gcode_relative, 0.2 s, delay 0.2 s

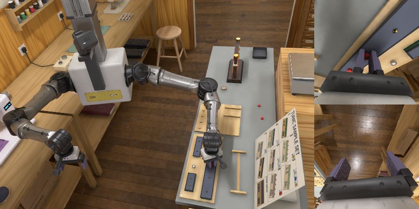R 576 -71 237, 0 0 -100, 0 -100 0, 94. L 475 560 34, 0 0 -100, 25 -97 0, 15. Base. Camera 1348 426 1243, -74 -8 -66, 1 99 -12

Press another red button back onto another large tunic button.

T2 G91 G1 X0.0 Y0.0 Z0.0 A0.0 B0.0 C0.0 S30.1
